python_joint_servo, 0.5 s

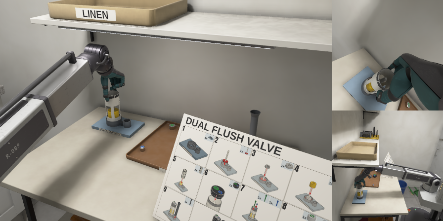R joints -29 102 199 3 -66 -6, 712 398 149, 0 -2 -100, 82 57 -1, 39, tips 15 7 122, 15 87 122, 7 36 86, -9 31 77, -18 31 69. Torso joints 508. Base. Camera 119 -657 661, 57 69 -44, 76 -65 -1
arm.servo_j([-0.510, 1.782, 0.199, 0.050, -1.144, -0.105])
arm.gripper.move(0.039)
arm.move_thumb(0.015, 0.007, 0.122)
arm.move_index(0.015, 0.087, 0.122)
arm.move_middle(0.007, 0.036, 0.086)
arm.move_ring(-0.009, 0.031, 0.077)
arm.move_little(-0.018, 0.031, 0.069)
torso.move(0.508)
base.move(0.000, 0.000, 0.000)

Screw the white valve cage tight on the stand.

arm.servo_j([-0.404, 1.763, 0.262, 0.566, -1.453, -1.086])
arm.gripper.move(0.030)
arm.move_thumb(0.015, 0.011, 0.122)
arm.move_index(0.015, 0.076, 0.122)
arm.move_ring(-0.009, 0.031, 0.078)
arm.move_little(-0.018, 0.033, 0.071)
